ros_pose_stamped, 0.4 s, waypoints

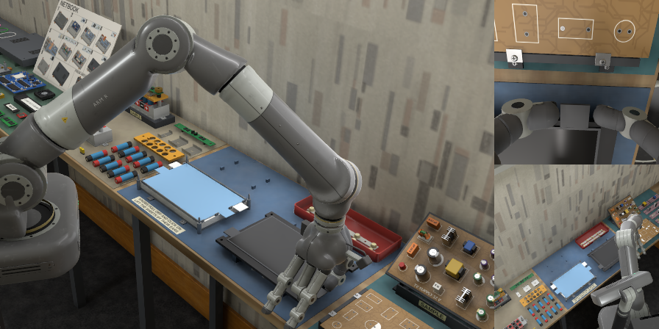R 642 -189 30, 0 0 -100, -89 -46 0, 32, tips 0 -29 158, 30 124 158, 0 27 160, -30 125 157. Base. Camera 222 -1080 899, 23 83 -50, 97 -25 3
pose: {position: {x: 0.6416, y: -0.1893, z: 0.0302}, orientation: {x: 0.856, y: -0.517, z: 0.001, w: 0.002}}
gripper: {position: 0.0324}
thumb: {thumb_x: 0.0000, thumb_y: -0.0291, thumb_z: 0.1578}
index: {index_x: 0.0303, index_y: 0.1236, index_z: 0.1580}
middle: {middle_x: 0.0000, middle_y: 0.0266, middle_z: 0.1601}
ring: {ring_x: -0.0303, ring_y: 0.1251, ring_z: 0.1566}
base: {forward: 0.0000, left: 0.0000, turn_left: 0.000}

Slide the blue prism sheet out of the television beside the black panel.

pose: {position: {x: 0.6322, y: -0.1650, z: 0.0605}, orientation: {x: 0.909, y: -0.416, z: 0.002, w: 0.001}}
thumb: {thumb_x: 0.0000, thumb_y: -0.0295, thumb_z: 0.1579}
index: {index_x: 0.0303, index_y: 0.1247, index_z: 0.1574}
middle: {middle_x: 0.0000, middle_y: 0.0262, middle_z: 0.1599}
ring: {ring_x: -0.0303, ring_y: 0.1244, ring_z: 0.1572}
base: {forward: -0.0002, left: 0.0000, turn_left: 0.000}
